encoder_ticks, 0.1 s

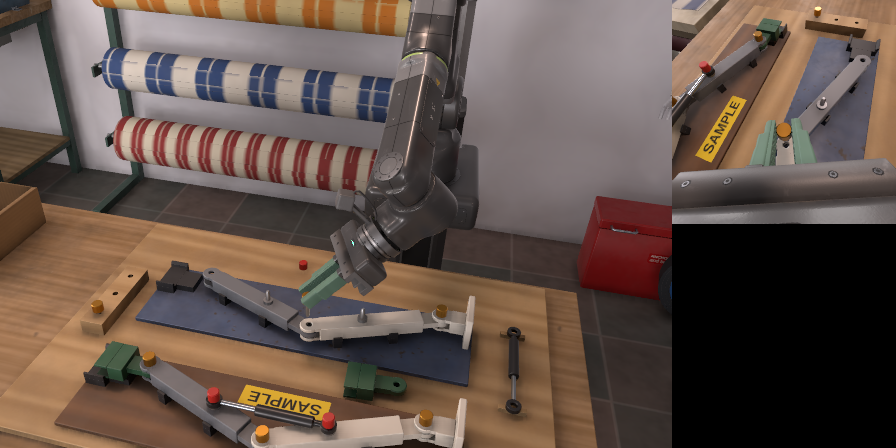R joints 2 48 71 122 -54 99, 676 -143 116, 28 -69 -66, -93 -37 -1, 16. Torso joints 505. Base. Camera 1377 16 717, -82 -14 -55, -19 98 3
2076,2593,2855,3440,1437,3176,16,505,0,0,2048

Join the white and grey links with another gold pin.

2073,2599,2855,3441,1441,3176,0,505,0,0,2048
